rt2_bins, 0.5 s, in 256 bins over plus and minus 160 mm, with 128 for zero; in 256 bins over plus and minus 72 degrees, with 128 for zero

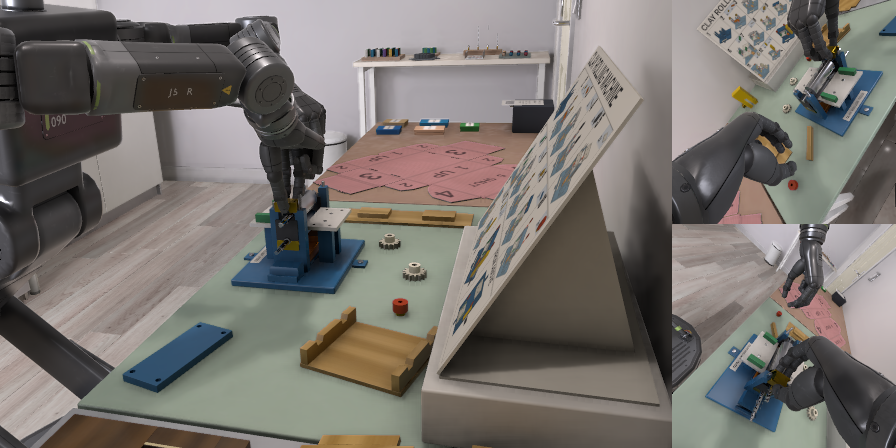R 483 -62 122, 0 4 -100, -2 100 4, 14, tips 15 32 124, 23 61 125, 6 61 125, -10 41 58, -20 38 54. L 423 164 122, 0 0 -100, -91 42 0, 19, tips 15 -30 125, 23 -64 126, 6 -64 126, -10 -40 66, -22 -39 60. Base. Camera 805 -880 402, -27 90 -34, 96 27 -5

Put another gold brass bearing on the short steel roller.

0 128 127 127 128 128 128 254 128 128 128 128 128 128 128 128 128 128 128 128 128 128 128 128 128 128 128 128 128 202 128 128 128 128 128 128 128 128 128 128 128 128 128 128 128 128 128 128
